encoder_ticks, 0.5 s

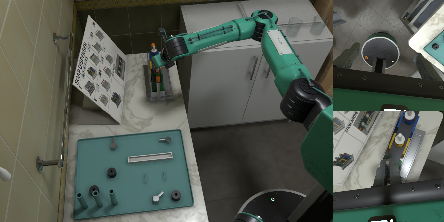R joints 96 120 -94 112 53 -85 80, 261 -801 196, 4 -58 -82, -100 -5 -1, 6. L joints 104 13 -80 83 -78 104 -107, 578 -17 360, 0 0 -100, 0 -100 0, 110. Torso joints 637. Base. Camera 793 47 1175, -34 -50 -79, -83 56 0
3142,3415,974,3320,2649,1084,2957,6,3230,2197,1136,2997,1163,3234,831,110,637,0,0,2048

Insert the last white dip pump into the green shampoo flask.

3137,3415,952,3320,2640,1105,2971,0,3230,2197,1136,2996,1163,3234,831,110,637,0,0,2048
